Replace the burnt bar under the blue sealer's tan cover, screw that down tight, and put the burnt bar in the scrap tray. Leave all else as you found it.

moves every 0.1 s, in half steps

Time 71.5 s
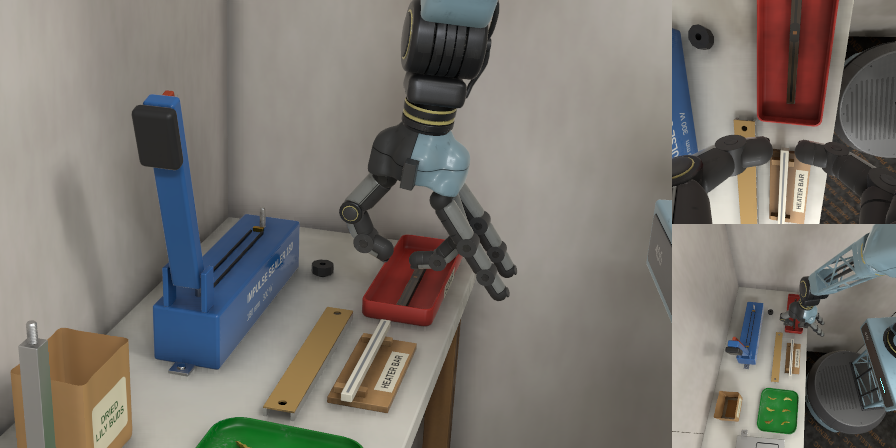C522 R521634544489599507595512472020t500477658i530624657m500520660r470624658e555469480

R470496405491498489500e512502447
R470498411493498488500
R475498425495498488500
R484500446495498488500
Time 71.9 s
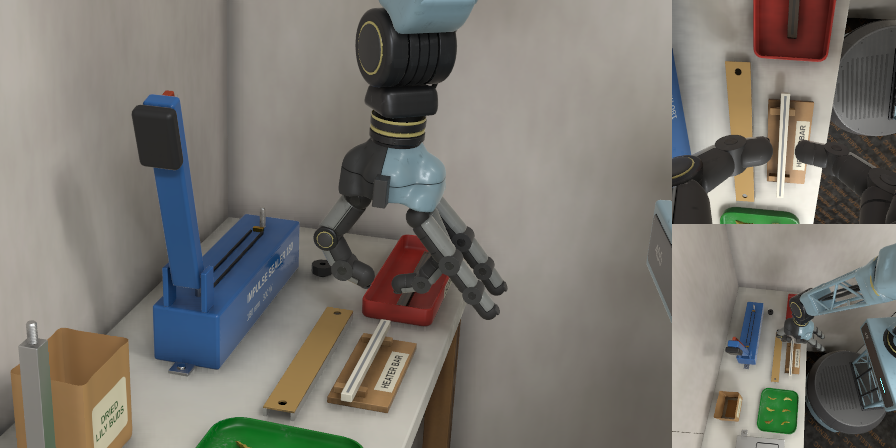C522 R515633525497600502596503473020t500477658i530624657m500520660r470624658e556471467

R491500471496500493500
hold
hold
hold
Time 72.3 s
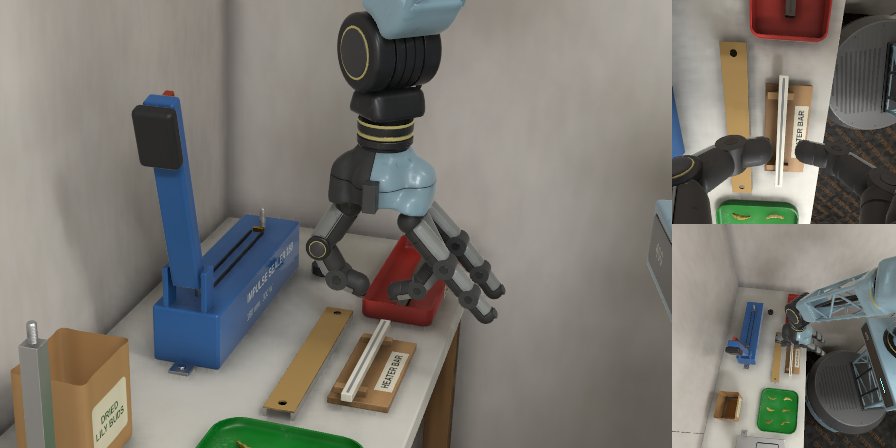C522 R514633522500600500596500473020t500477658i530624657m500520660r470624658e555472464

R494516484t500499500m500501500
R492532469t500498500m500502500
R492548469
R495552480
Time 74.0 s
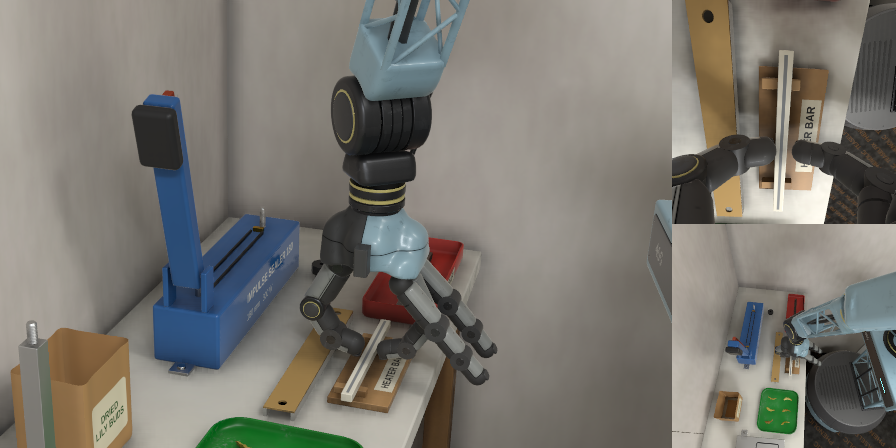C522 R513648516500600500596500473013t500481659i530624657m500517660r470624658e543480465

Rt500503500m500495500
Rt500504499m500495500
Rt500505499m500495500
Rm500495500
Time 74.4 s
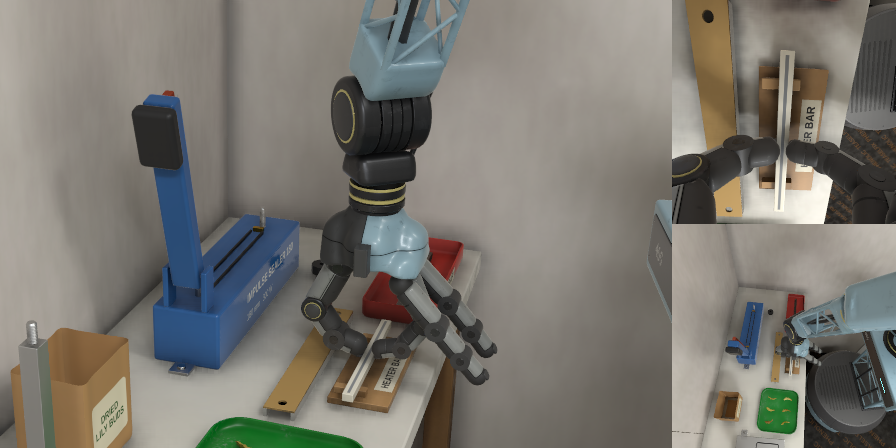C522 R513648516500600500596500473004t500484659i530624657m500512661r470624658e543480465

Rt500500499m500498499
Rt500502498i500498502m500495496r500499501
Rt500503497i500493506m500492495r500495504
Rt500505497m500492495r500491507
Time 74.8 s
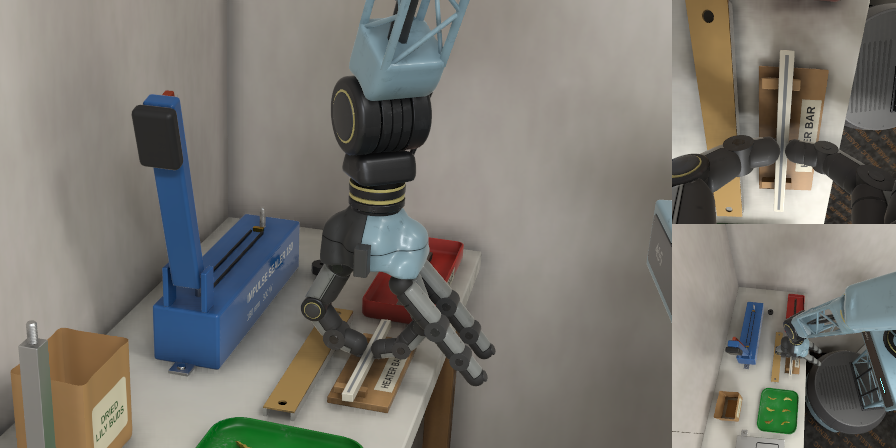C522 R513648515500600500596500473004t500484658i530621660m500511661r470621661e543480465

Ri500492506m500491495r500492507
Ri500492506r500492506
Ri500492506r500492506
Ri500492505r500492505
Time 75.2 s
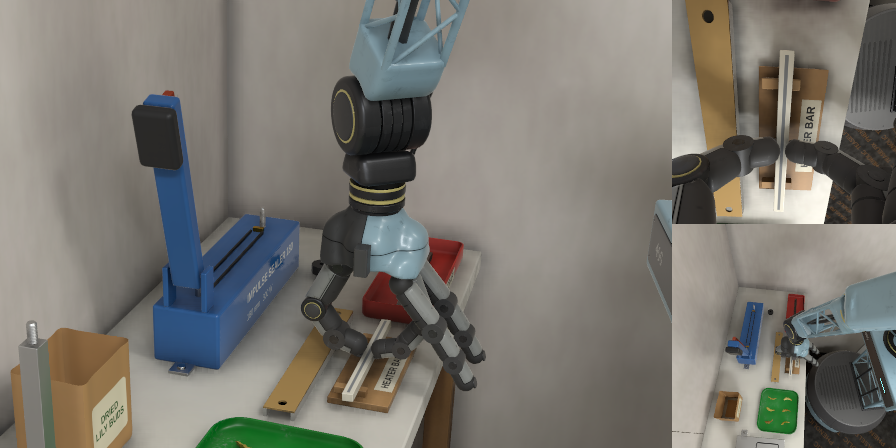C522 R513648516500600500596500473004t500484659i530612667m500511661r470611668e543480465

R500492500i500492505r500492505
R500478500i500492505r500494504
R498460508i500492505r500493504
R494444521499500502500
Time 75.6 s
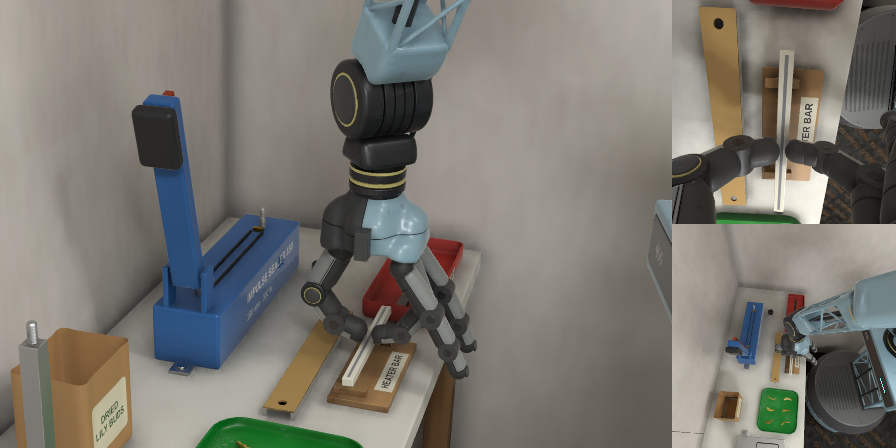C522 R512642517500600500596500473004t500484659i530602673m500511661r470602673e547478464

R484440543501500502500i500496502r500498501
R469444568503500505500r500498501
R450454586504500507500
R436466590504500507500i500498501
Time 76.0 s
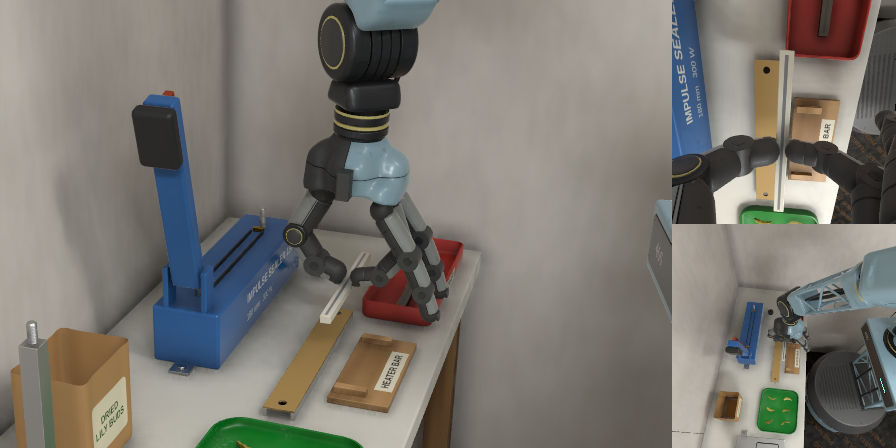C522 R505631531496600502596505473004t500484659i530599675m500511661r470600675e551474467

R426476583504500507500
R416484574504500507500
R407488568504500507500
R403490561504500507500
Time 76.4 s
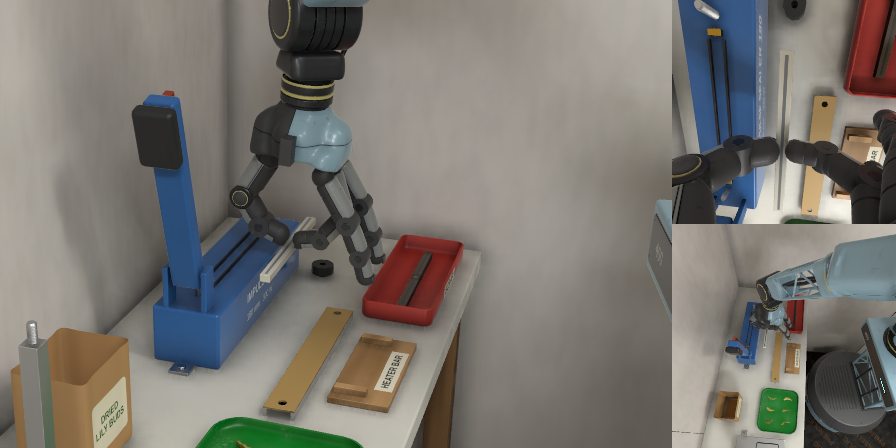C522 R487628547492600504596509473004t500484659i530598675m500511661r470600675e541479473

R406494547504500507500
R418498534504500507500
R442506522
R473520509501500504500
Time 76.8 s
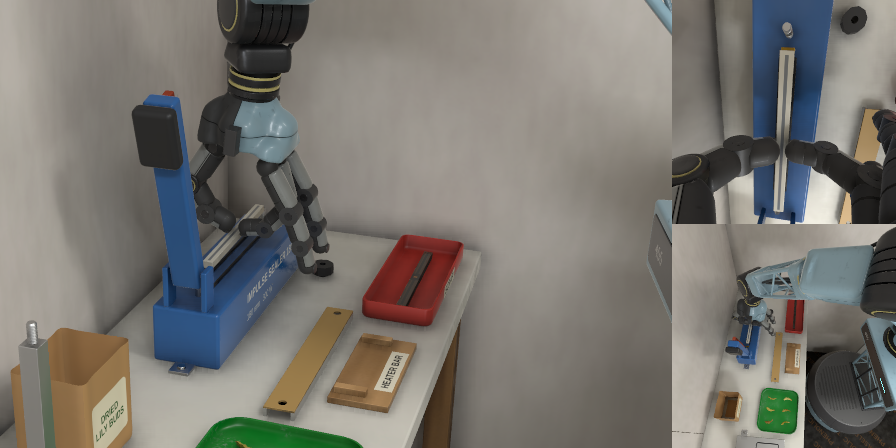C522 R472628554489599506596513473004t500484659i530598676m500511661r470600675e532486476

R493522502
hold
R502502499
hold
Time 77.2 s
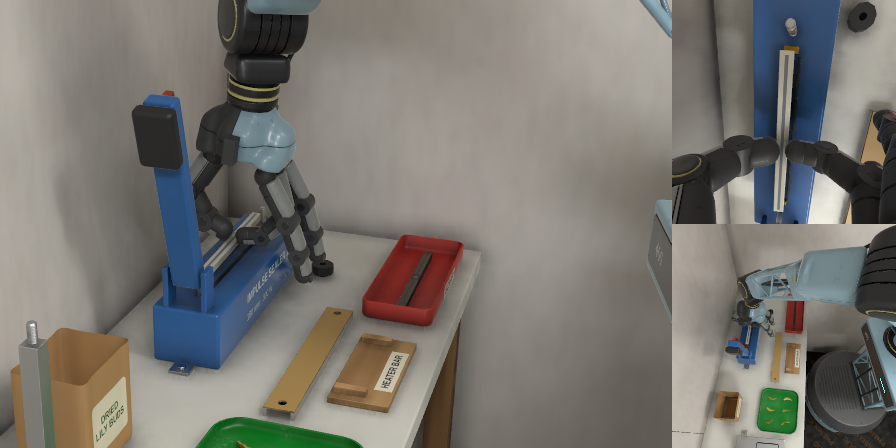C522 R472631554488599506595514473004t500484659i530598676m500511661r470600675e531487477

hold
R500508500501500504500
R502514501502500509500
R504514501502500509500
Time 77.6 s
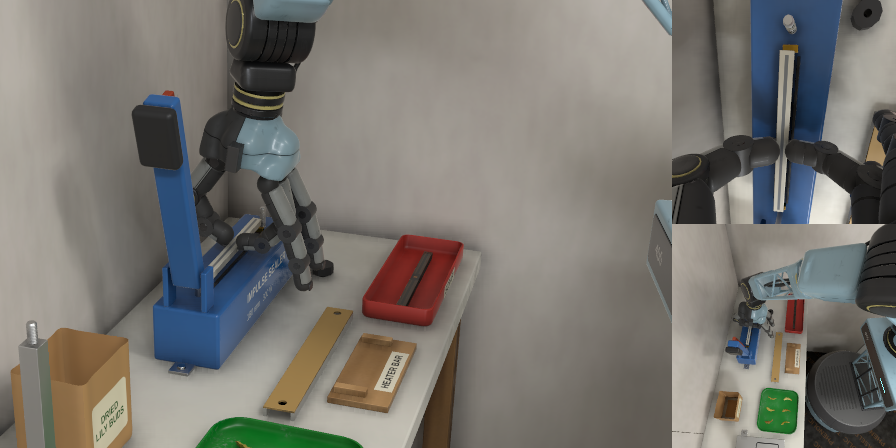C522 R472633554484598507595518474004t500484659i530598676m500511661r470600675e531487479

R502508499502500509500
R501506498
R501504498
R501504496
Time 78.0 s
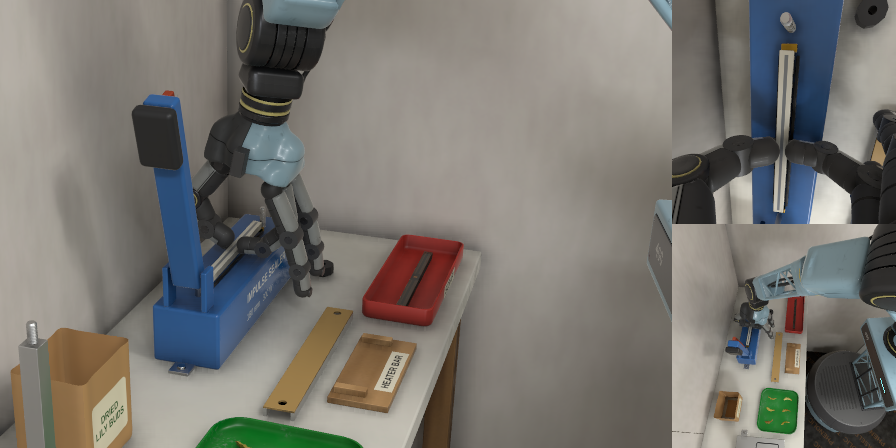C522 R472634554481598508594521474004t500483659i530598676m500511660r470600675e533485480

R504504495
R502504499498500499500
R500502500496500499500
R500504500495500495500
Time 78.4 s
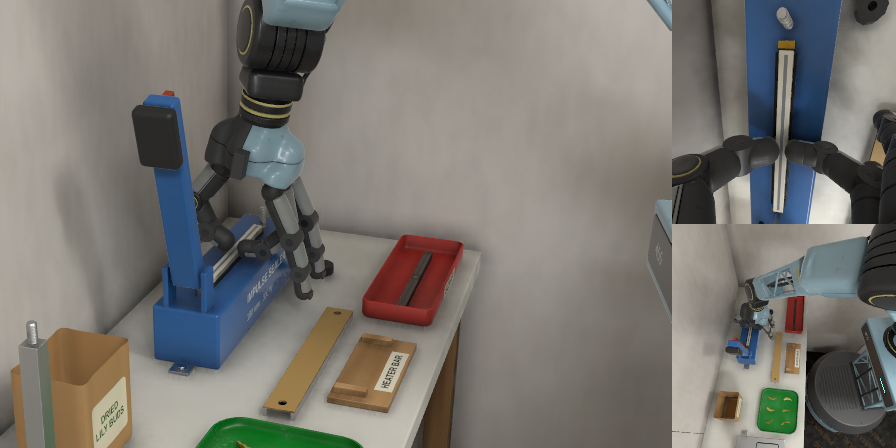C522 R472634553481598506594519473004t500483659i530598676m500511660r470600675e532485481

R500504500494498492500
R498504499496500493500
R500502500497500495500
R500502500
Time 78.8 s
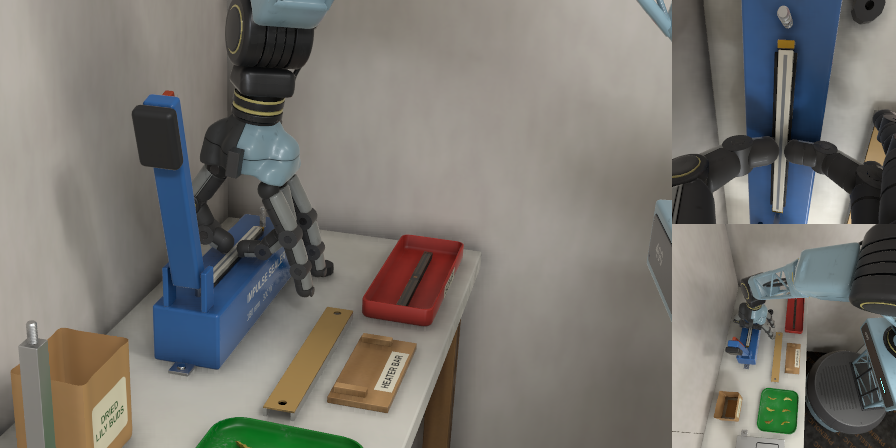C522 R472635553486599503595514473004t500483659i530598676m500510660r470600675e530488481

hold
Ri500499500m500493497r500499500
hold
R500500500
Rt500507496i500498501r500497501
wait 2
Rt500506496i500499500m500494497r500498501
R500502500t500502499i500500499m500497499r500499500
Rt500499500i500501500m500501500r500501500
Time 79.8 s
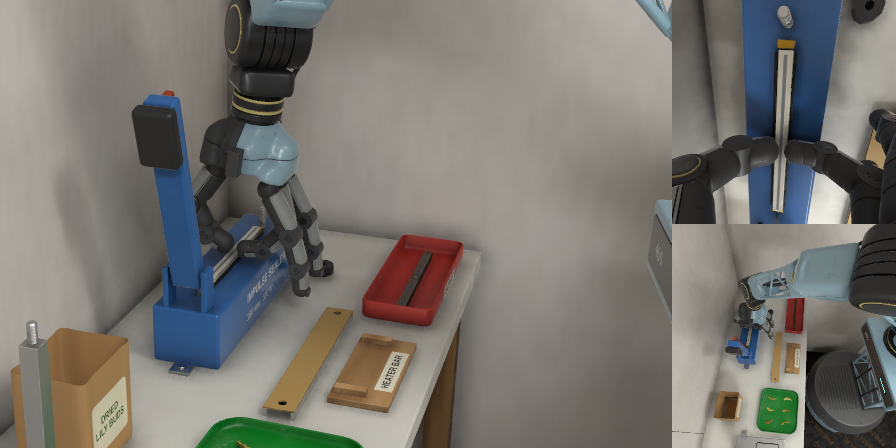C522 R472635553486599503595514473004t500483659i530594676m500510660r470595676e529488481

hold
Rt500499500i500501500
R500500500500498500500t500498500m500502500
Rt500497500m500503500
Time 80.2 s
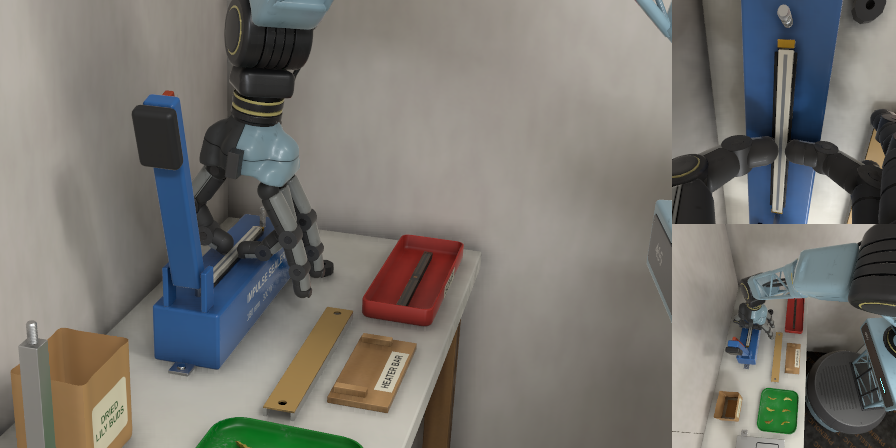C522 R472635553486599503595514474006t500482659i530595676m500511660r470597676e529488481

Rt500494500i500507496m500507500r500506496
Rt500495499i500517490m500508500r500515491
Rt500497499i500522486r500517490
Ri500518488r500519487
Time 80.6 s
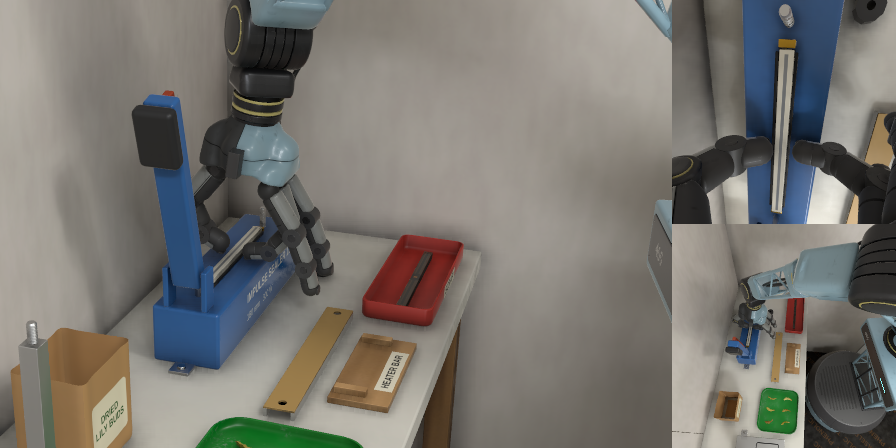C522 R472635553486599503596514474019t500477658i530610668m500519660r470609669e529488481

R500494500i500513491r500514490
R500478500t500497500i500508494m500504500r500510492
R505466495503500505500t500494500i500505496m500507500
R523466483507500514500i500502498r500502498
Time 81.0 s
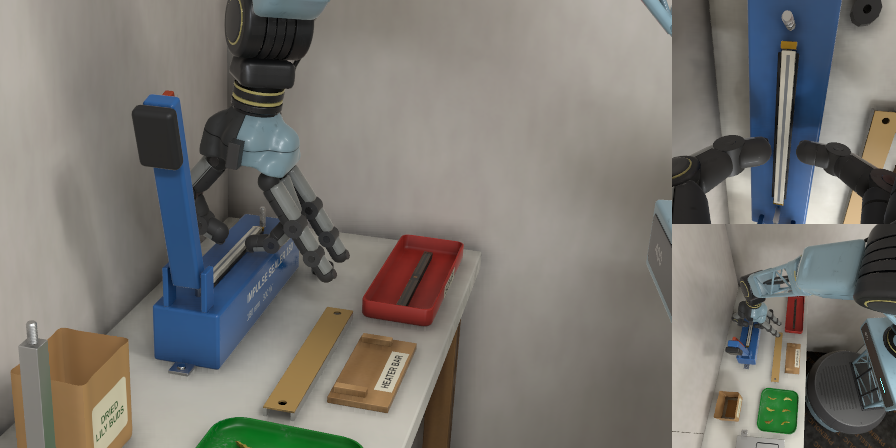C522 R472631553485599504595516474025t500475658i530624658m500523660r470622659e532485480

R548474468511502522500i500501499r500504496
R571484453511502522500i500501499e596428505
R584494444i500503497e582446489
R584504442498500493500e549474472
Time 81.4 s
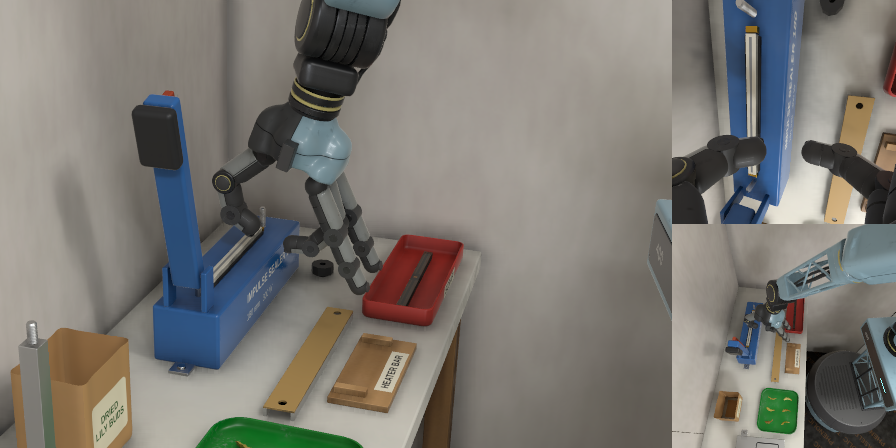C522 R485628544472595510592530475032t500471658i530623659m500527660r470622660e550472480

R572512447492500477500e511502451
R557516458487500465500
R541520470487502463500
R528524483490502468500
